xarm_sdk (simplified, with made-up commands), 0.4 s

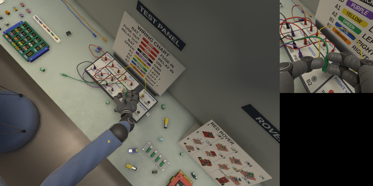R 890 -501 132, 47 65 -60, 87 -47 17, 4, tips 0 -15 158, 15 11 160, -15 11 161. Base. Camera 619 -747 1277, 28 17 -94, 83 -53 15
arm.set_servo_cartesian([889.9, -500.7, 132.4, 164.2, -51.2, 74.1])
arm.set_gripper_position(21)
arm.move_thumb(0.0, -15.1, 158.4)
arm.move_index(15.2, 10.9, 160.2)
arm.move_middle(-15.2, 11.4, 160.7)
base.move(0.0, 0.0, 0.0)

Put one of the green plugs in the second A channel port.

arm.set_servo_cartesian([920.7, -482.8, 86.0, 167.9, -63.7, 66.8])
arm.set_gripper_position(2)
arm.move_thumb(0.0, -10.7, 156.1)
arm.move_index(15.2, 7.4, 158.6)
arm.move_middle(-15.2, 7.3, 158.7)
